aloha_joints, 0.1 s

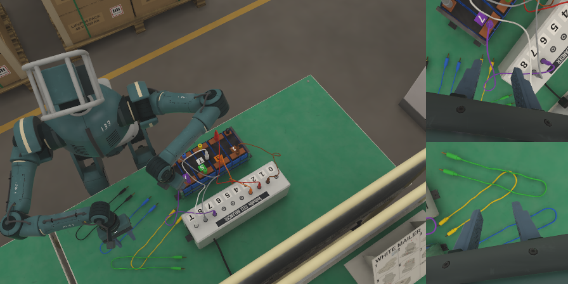R joints 85 21 -80 100 73 -89 -109, 479 -11 170, 27 12 -96, 13 -99 -9, 44. L joints 127 48 -109 113 -65 103 6, 375 236 277, -10 21 -97, 82 57 4, 44. Torso joints 369. Base. Camera 949 224 1617, -45 13 -88, 35 94 -4
[2.220, 0.830, -1.907, 1.964, -1.136, 1.792, 0.102, 0.40, 1.485, 0.369, -1.394, 1.754, 1.274, -1.550, -1.902, 0.40, 0.369, 0.000, 0.000, 0.000]

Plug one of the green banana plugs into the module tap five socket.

[2.214, 0.833, -1.903, 1.940, -1.132, 1.765, 0.151, 0.40, 1.467, 0.362, -1.418, 1.750, 1.201, -1.471, -2.001, 0.40, 0.369, 0.000, 0.000, 0.000]
